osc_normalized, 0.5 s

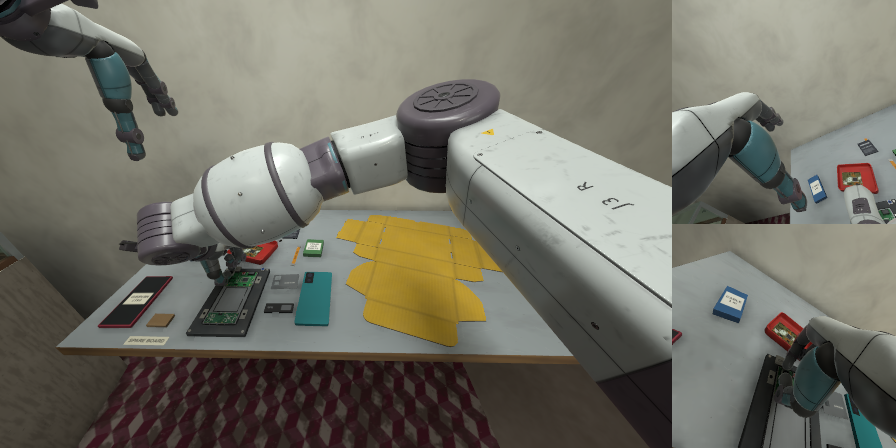R 734 197 828, 5 -2 -100, 96 -28 6, 0, tips 24 43 133, 27 72 135, 9 55 81. L 731 246 1190, 34 2 -94, -94 0 -34, 119, tips 22 14 152, 30 -130 154, 6 -130 154. Base. Camera 268 -13 1248, 84 -12 -52, -14 -99 0

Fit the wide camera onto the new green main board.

[0.027, -0.014, -0.045, 0.000, 0.000, 0.000, 1.00, 0.000, 0.000, 0.000, 0.000, 0.000, 0.000, 0.000, 0.000, 0.000, 0.000, 0.000, 0.000, 0.000, 0.000, 0.000, -1.00, 0.000, 0.000, 0.000, 0.000, 0.000, 0.000, 0.000, 0.000, 0.000, 0.000, 0.000, 0.000]
